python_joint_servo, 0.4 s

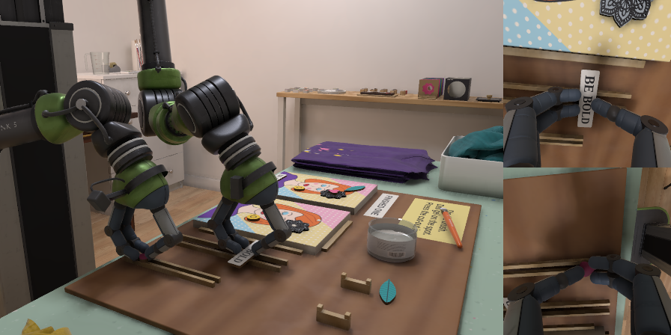R joints -23 -24 127 -15 -66 -157, 361 -132 796, 0 0 -100, -100 -2 0, 5, tips 0 -12 127, 12 10 130, -12 11 130. L joints -38 8 97 -25 -73 -141, 490 -40 797, 0 0 -100, 100 1 0, 13, tips 0 14 128, 12 -16 130, -12 -16 130. Torso joints 594. Base. Camera 807 -587 1101, -48 84 -25, 87 50 0
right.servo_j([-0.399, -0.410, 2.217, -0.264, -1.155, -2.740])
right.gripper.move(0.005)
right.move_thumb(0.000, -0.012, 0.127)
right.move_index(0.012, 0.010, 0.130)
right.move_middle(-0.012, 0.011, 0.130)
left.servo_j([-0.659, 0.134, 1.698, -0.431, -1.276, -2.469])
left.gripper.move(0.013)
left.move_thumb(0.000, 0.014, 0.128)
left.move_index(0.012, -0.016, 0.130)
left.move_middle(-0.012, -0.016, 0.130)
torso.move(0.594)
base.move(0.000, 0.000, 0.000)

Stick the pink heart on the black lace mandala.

right.servo_j([-0.400, -0.405, 2.256, -0.260, -1.200, -2.751])
right.gripper.move(0.000)
right.move_thumb(0.000, -0.005, 0.123)
right.move_index(0.012, 0.004, 0.126)
right.move_middle(-0.012, 0.004, 0.127)
left.servo_j([-0.659, 0.149, 1.764, -0.422, -1.349, -2.504])
left.gripper.move(0.000)
left.move_thumb(0.000, 0.010, 0.127)
left.move_index(0.012, -0.014, 0.129)
left.move_middle(-0.012, -0.014, 0.129)
